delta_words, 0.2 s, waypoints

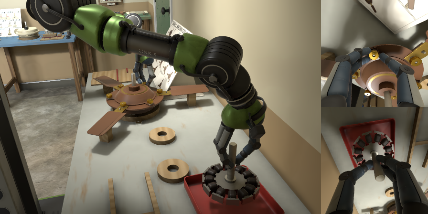R 150 396 513, -11 99 -3, -98 -11 -19, 2, tips 0 -10 144, 12 11 146, -12 8 147. L -83 439 1113, -6 100 5, 67 8 -74, 20, tips 0 19 146, 12 -17 147, -12 -18 147. Base. Camera 526, -2 45 89, 100 4 0

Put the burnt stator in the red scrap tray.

R up 5 ccw 1 close 2t500525486i500475485m500478487 L down 2 cw 3 tipright 1 close 19t500490497i500507498m500507498 B500500500
